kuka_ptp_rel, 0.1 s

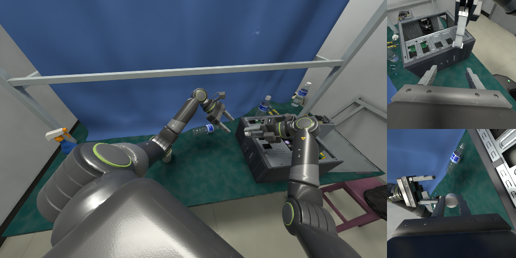R joints 50 -7 66 -129 95 -161, 612 91 257, -5 80 -60, 17 -59 -79, 30. L joints 34 26 90 73 -92 124, 604 188 260, 24 -75 -62, -97 -23 -9, 71. Torso joints 745. Camera 122 51 707, 56 42 -71, 60 -80 0

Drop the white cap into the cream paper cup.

R: PTP_REL {A1 0.00, A2 -0.05, A3 0.03, A4 -0.06, A5 0.01, A6 0.03}
R: GRIP(24.8)
L: PTP_REL {A1 1.02, A2 -1.57, A3 0.14, A4 -0.50, A5 -0.80, A6 0.23}
L: GRIP(67.4)
